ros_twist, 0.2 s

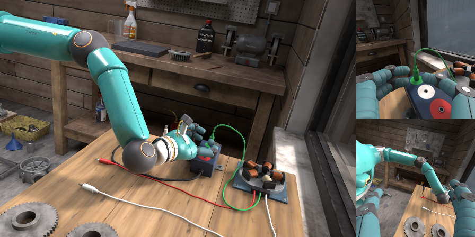R 463 -140 259, -18 98 -8, 94 20 26, 126, tips 0 -75 146, 12 74 147, -12 74 147. L 734 334 72, 46 89 -9, 87 -46 -16, 20, tips 0 19 129, 12 -18 130, -12 -18 131. Base. Camera 811 -322 398, -23 89 -40, 94 30 14

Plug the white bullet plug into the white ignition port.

right_twist: {linear: {x: 0.000, y: 0.000, z: 0.000}, angular: {x: 0.00, y: 0.00, z: 0.00}}
right_gripper: {position: 0.126}
right_thumb: {thumb_x: 0.000, thumb_y: 0.000, thumb_z: 0.000}
right_index: {index_x: 0.000, index_y: 0.000, index_z: 0.000}
right_middle: {middle_x: 0.000, middle_y: 0.000, middle_z: 0.000}
left_twist: {linear: {x: -0.054, y: -0.074, z: 0.038}, angular: {x: -0.17, y: 0.58, z: -0.23}}
left_gripper: {position: 0.020}
left_thumb: {thumb_x: 0.000, thumb_y: 0.000, thumb_z: 0.000}
left_index: {index_x: 0.000, index_y: 0.000, index_z: 0.000}
left_middle: {middle_x: 0.000, middle_y: 0.000, middle_z: 0.000}
cmd_vel: {linear: {x: 0.000, y: 0.000}, angular: {z: 0.00}}
